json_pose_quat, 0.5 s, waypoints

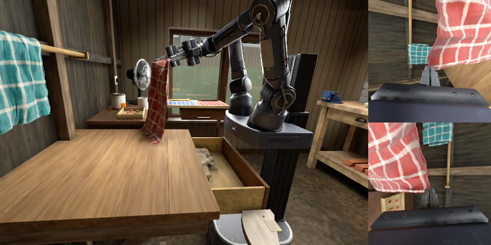R 592 -99 1206, 89 32 -34, 32 11 94, 2. L 513 90 1209, 88 32 -34, -32 -11 -94, 2. Base. Camera 531 912 1156, -9 -95 -28, -100 9 4
{"right": {"position": [0.592, -0.099, 1.206], "rotation": [0.330, 0.472, 0.669, 0.470], "gripper": 0.002}, "left": {"position": [0.513, 0.090, 1.209], "rotation": [0.470, -0.670, 0.473, -0.327], "gripper": 0.002}, "base": [0.000, 0.000, 0.000]}

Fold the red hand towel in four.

{"right": {"position": [0.593, -0.098, 1.205], "gripper": 0.000}, "left": {"position": [0.513, 0.091, 1.210], "gripper": 0.000}}
